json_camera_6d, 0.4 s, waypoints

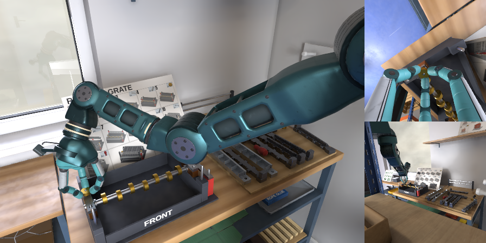R -252 176 649, 2 88 47, 54 -40 74, 18, tips 0 -20 152, 13 7 151, -15 8 152. Base. Camera 562, -1 -89 -46
{"arm": {"position": [-0.252, 0.176, 0.649], "rotation": [-0.838, -0.239, 0.490, 0.545, -0.400, 0.737], "gripper": 0.018, "thumb": [0.000, -0.020, 0.152], "index": [0.013, 0.007, 0.151], "middle": [-0.015, 0.008, 0.152]}, "base": [0.000, 0.000, 0.000]}

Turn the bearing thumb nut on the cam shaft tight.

{"arm": {"position": [-0.253, 0.176, 0.647], "rotation": [-0.085, -0.465, 0.881, 0.996, -0.052, 0.069], "gripper": 0.003, "thumb": [0.000, -0.018, 0.150], "index": [0.010, 0.006, 0.149], "middle": [-0.011, 0.006, 0.150]}, "base": [0.000, 0.000, 0.000]}
